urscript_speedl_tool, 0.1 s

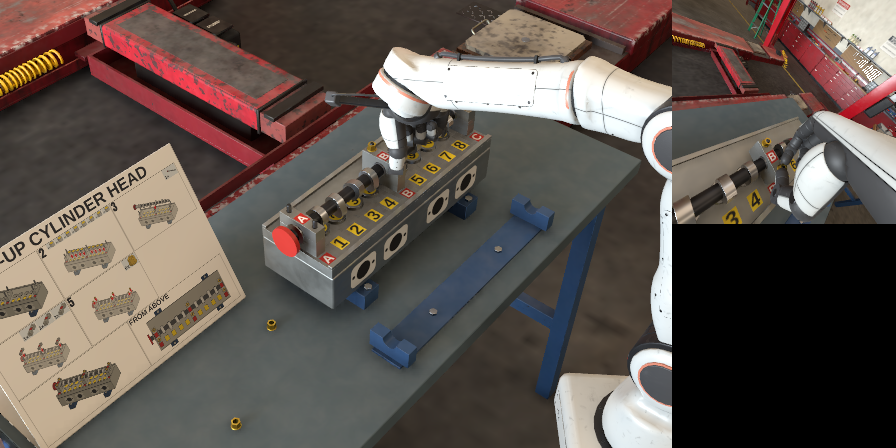R 109 990 1214, 1 100 1, 18 -1 98, 1, tips 25 49 155, 26 79 157, 9 63 98, -14 59 87, -31 57 79. Base. Camera 1178, 0 68 73, 100 0 0

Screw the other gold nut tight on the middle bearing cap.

speedl(in_tool([0.000, 0.000, 0.000, 0.00, 0.00, 0.00]), a=5)
rq_move(241)
set_thumb([0.002, -0.014, 0.000])
set_index([0.000, 0.000, 0.000])
set_middle([0.000, 0.000, 0.000])
set_ring([0.000, 0.000, 0.000])
set_little([0.000, 0.000, 0.000])
set_base([0.000, 0.000, 0.00])
